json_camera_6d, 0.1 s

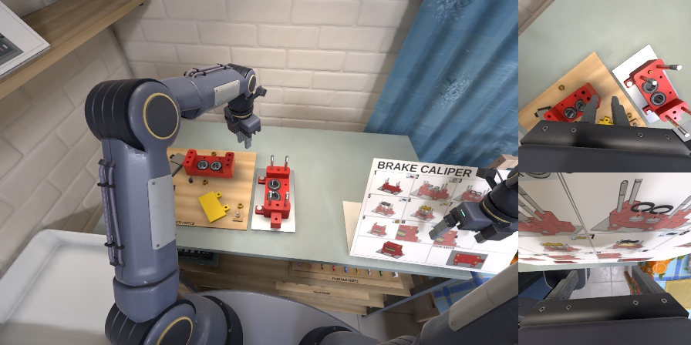R 493 158 568, 0 64 77, 100 6 -6, 100. L -48 -101 748, 1 56 83, 70 59 -41, 24. Base. Head 12 50. Camera 1501, 0 -64 -77
{"right": {"position": [0.493, 0.158, 0.568], "rotation": [0.083, -0.769, 0.633, 0.997, 0.061, -0.056], "gripper": 0.100}, "left": {"position": [-0.048, -0.101, 0.748], "rotation": [0.717, -0.581, 0.386, 0.697, 0.588, -0.411], "gripper": 0.024}, "base": [0.000, 0.000, 0.000], "head": [0.203, 0.878]}

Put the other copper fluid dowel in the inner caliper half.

{"right": {"position": [0.493, 0.158, 0.568], "rotation": [0.083, -0.770, 0.633, 0.997, 0.060, -0.057], "gripper": 0.100}, "left": {"position": [-0.100, -0.105, 0.769], "rotation": [0.605, -0.677, 0.419, 0.796, 0.507, -0.331], "gripper": 0.024}, "base": [0.000, 0.000, 0.000], "head": [0.203, 0.878]}
